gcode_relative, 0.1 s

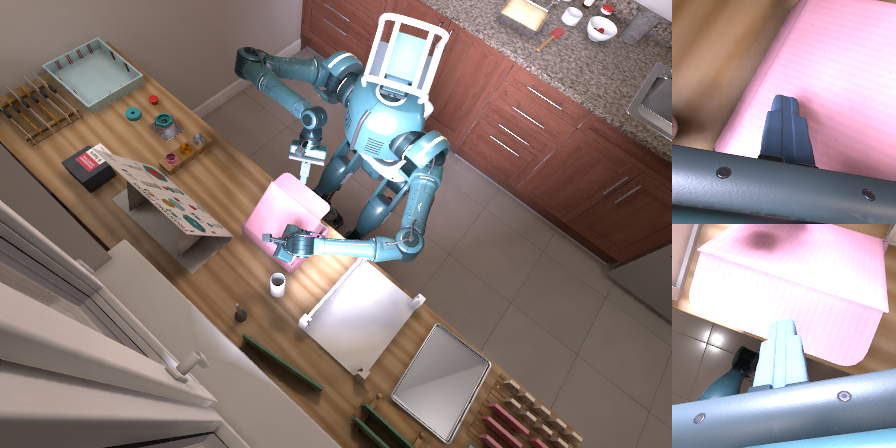R 384 6 256, 37 30 -88, 64 -77 0, 0. L 551 88 134, 1 -53 -85, -86 -43 26, 0. Base. Camera 887 500 1357, -39 -25 -89, -74 66 14

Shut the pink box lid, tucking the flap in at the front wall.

T1 G91 G1 X-2.7 Y-0.3 Z-7.1
T2 G91 G1 X-5.1 Y-0.9 Z-3.9
